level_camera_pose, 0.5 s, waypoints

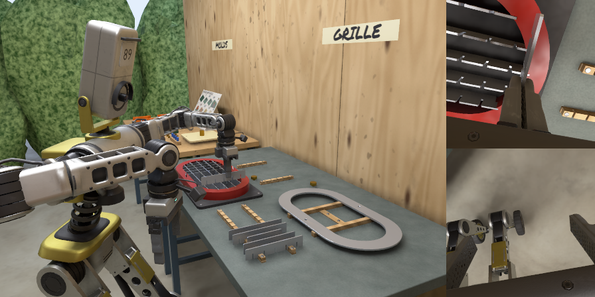R -139 413 703, 0 100 0, -18 0 -98, 110. L 1 467 1300, 1 100 0, 38 0 -93, 2. Base. Camera 569, -1 27 96, 100 4 0
R465603426500600500482500402110 L500617575501600500538500407002 B500500500

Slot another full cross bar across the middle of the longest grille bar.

L486619619500600500538500407000
